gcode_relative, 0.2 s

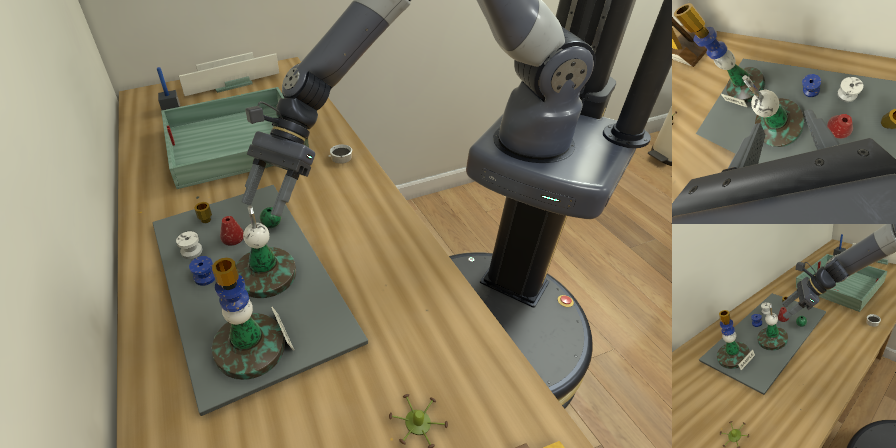R 563 -310 135, 73 7 -68, 10 -99 1, 58. Base. Camera 982 221 663, -57 -49 -66, -61 79 -6

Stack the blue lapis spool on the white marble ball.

G91 G1 X10.3 Y-26.4 Z-6.4 A-0.1 B-0.9 C-2.0 S55.0
